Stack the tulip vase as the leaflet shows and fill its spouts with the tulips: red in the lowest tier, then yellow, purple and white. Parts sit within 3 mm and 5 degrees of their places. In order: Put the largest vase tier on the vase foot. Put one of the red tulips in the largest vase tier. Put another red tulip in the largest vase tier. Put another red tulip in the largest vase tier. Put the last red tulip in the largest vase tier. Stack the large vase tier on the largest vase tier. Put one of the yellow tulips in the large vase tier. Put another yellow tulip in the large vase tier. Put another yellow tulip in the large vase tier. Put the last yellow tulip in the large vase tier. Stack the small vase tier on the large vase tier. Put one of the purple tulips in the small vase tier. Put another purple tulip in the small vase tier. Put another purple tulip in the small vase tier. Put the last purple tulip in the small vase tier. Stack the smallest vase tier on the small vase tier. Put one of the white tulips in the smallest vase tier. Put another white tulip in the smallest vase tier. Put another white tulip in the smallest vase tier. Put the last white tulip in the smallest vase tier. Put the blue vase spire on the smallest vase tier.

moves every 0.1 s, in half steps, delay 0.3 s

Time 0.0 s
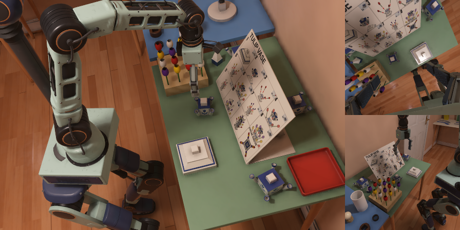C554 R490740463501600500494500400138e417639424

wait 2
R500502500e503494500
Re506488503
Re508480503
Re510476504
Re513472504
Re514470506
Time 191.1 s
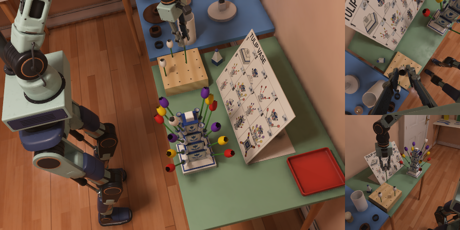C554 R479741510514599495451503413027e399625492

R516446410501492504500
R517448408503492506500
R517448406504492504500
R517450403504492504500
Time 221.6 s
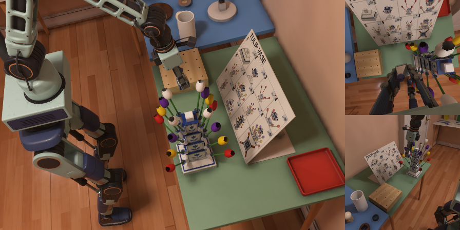C554 R477734452517598505529500404035e392616458

R519490410500510500500
R514504434
R505510465497504500500
R500506486
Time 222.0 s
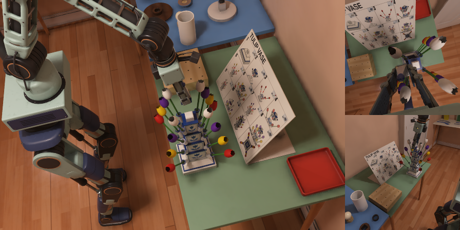C554 R480728433517598504522501402035e395618452

hold
hold
hold
hold
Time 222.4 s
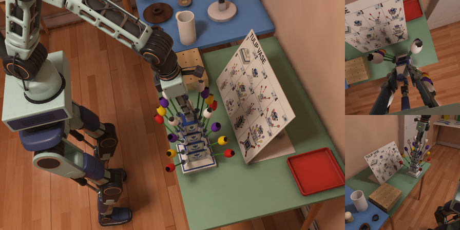C554 R481730426517598503519500402035e396619450

hold
R501508501
R501518501501498501500
R501524501
R501526499
R500528500
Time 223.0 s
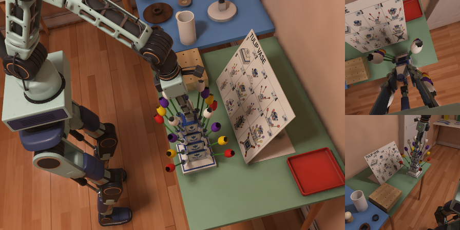C554 R481732426517599503520500402035e397619450

R500526500
R500518500
R500510500
hold
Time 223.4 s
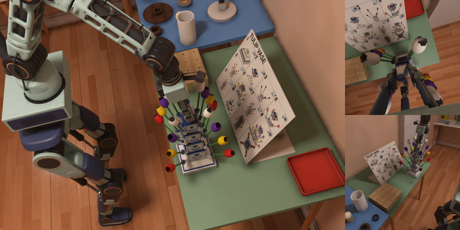C554 R481737426516599504520500402035e400621449

R500502500
hold
hold
R500502500500500500516
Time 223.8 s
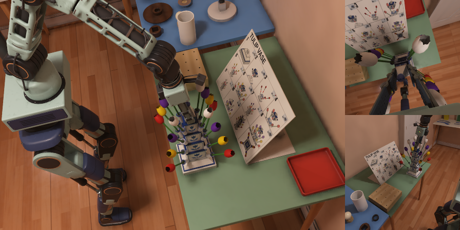C554 R481739426517599504520500402035e401621449

hold
hold
hold
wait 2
R499494499
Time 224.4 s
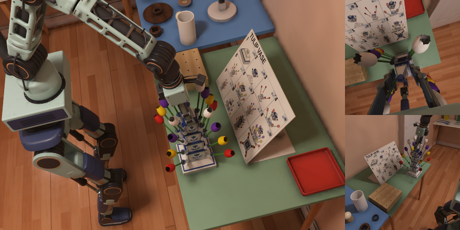C554 R481739426517599504520500402052e401621449

R497484500
R493462498
R490440498
R489422497
R489410497
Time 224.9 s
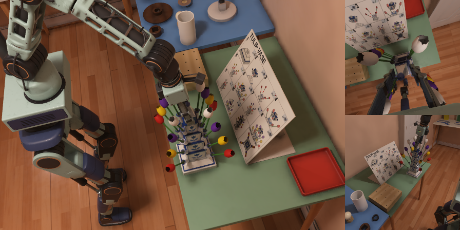C554 R480733426517598504520500402051e398620450

R482406498
R472408502
R462412504500500500524
R456418503
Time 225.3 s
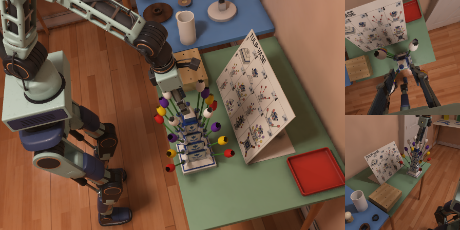C554 R477714425517598503520500402052e389615452

R455430505
R457450508
R469472505
R483486503
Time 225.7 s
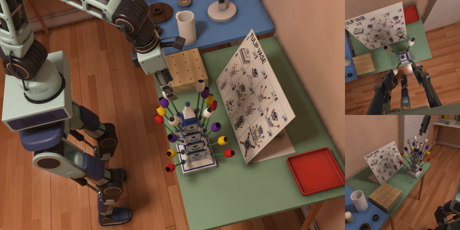C554 R467697427518598503520500402076e376611455

hold
hold
hold
hold
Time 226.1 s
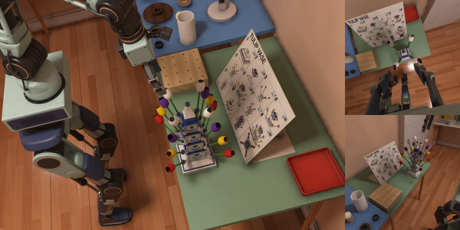C554 R464694427517598503520500402075e371610457

hold
hold
hold
hold
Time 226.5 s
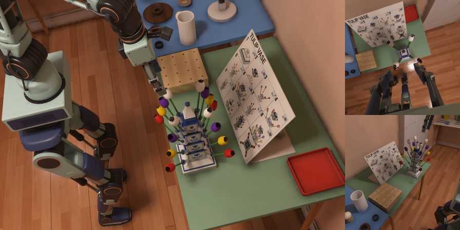C554 R464694427517598503520500402075e372610456

hold
hold
hold
hold
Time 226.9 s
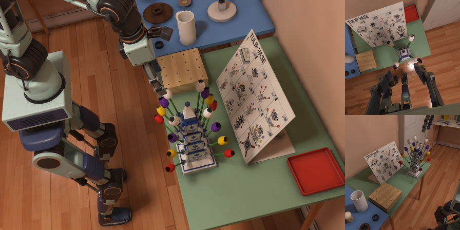C554 R464694427517598503520500402075e372610456

done
